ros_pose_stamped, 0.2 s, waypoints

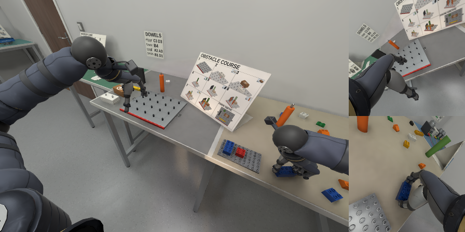R 510 -255 22, 0 0 -100, 39 -92 0, 57, tips 15 12 124, 23 84 125, 6 84 125, -10 40 59, -21 40 54. L 471 330 203, 0 0 -100, -100 0 0, 96, tips 15 12 123, 23 -106 124, 6 -106 125, -10 -40 67, -21 -39 60. Base. Head 22 40. Camera 129 32 487, 71 29 -64, 37 -93 0
right_pose: {position: {x: 0.5099, y: -0.2549, z: 0.0219}, orientation: {x: 0.980, y: 0.197, z: 0.001, w: 0.002}}
right_gripper: {position: 0.0573}
right_thumb: {thumb_x: 0.0152, thumb_y: 0.0119, thumb_z: 0.1245}
right_index: {index_x: 0.0233, index_y: 0.0841, index_z: 0.1252}
right_middle: {middle_x: 0.0065, middle_y: 0.0843, middle_z: 0.1250}
right_ring: {ring_x: -0.0095, ring_y: 0.0403, ring_z: 0.0594}
right_little: {little_x: -0.0207, little_y: 0.0402, little_z: 0.0539}
left_pose: {position: {x: 0.4712, y: 0.3301, z: 0.2026}, orientation: {x: 0.707, y: -0.707, z: 0.000, w: 0.000}}
left_gripper: {position: 0.0960}
left_thumb: {thumb_x: 0.0151, thumb_y: 0.0123, thumb_z: 0.1230}
left_index: {index_x: 0.0232, index_y: -0.1056, index_z: 0.1243}
left_middle: {middle_x: 0.0060, middle_y: -0.1062, middle_z: 0.1253}
left_ring: {ring_x: -0.0097, ring_y: -0.0398, ring_z: 0.0666}
left_little: {little_x: -0.0211, little_y: -0.0392, little_z: 0.0600}
base: {forward: 0.0000, left: 0.0000, turn_left: 0.000}
head: {pan: 0.384, tilt: 0.698}

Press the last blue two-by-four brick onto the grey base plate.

right_pose: {position: {x: 0.5096, y: -0.2539, z: 0.0298}, orientation: {x: 0.980, y: 0.198, z: 0.001, w: 0.002}}
right_gripper: {position: 0.0425}
right_thumb: {thumb_x: 0.0183, thumb_y: 0.0504, thumb_z: 0.1139}
right_index: {index_x: 0.0217, index_y: 0.0629, index_z: 0.1222}
right_middle: {middle_x: 0.0058, middle_y: 0.0652, middle_z: 0.1209}
right_ring: {ring_x: -0.0100, ring_y: 0.0411, ring_z: 0.0575}
right_little: {little_x: -0.0211, little_y: 0.0406, little_z: 0.0527}
left_pose: {position: {x: 0.4710, y: 0.3301, z: 0.2028}, orientation: {x: 0.707, y: -0.707, z: 0.000, w: 0.000}}
left_thumb: {thumb_x: 0.0151, thumb_y: 0.0120, thumb_z: 0.1231}
left_ring: {ring_x: -0.0104, ring_y: -0.0399, ring_z: 0.0669}
left_little: {little_x: -0.0207, little_y: -0.0386, little_z: 0.0601}
